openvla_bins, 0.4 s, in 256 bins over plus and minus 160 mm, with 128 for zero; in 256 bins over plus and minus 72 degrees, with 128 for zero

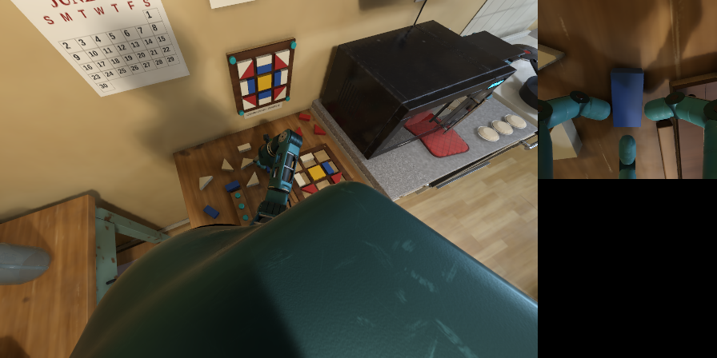R 5 -41 846, 0 46 89, 95 29 -15, 40, tips 0 -28 137, 24 14 136, -25 15 137. Base. Head -46 62. Camera 742, 0 -46 -89

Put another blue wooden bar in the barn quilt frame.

128 128 128 128 128 128 49 128 133 128 124 126 128 134 125 128 128 128 128 128 128
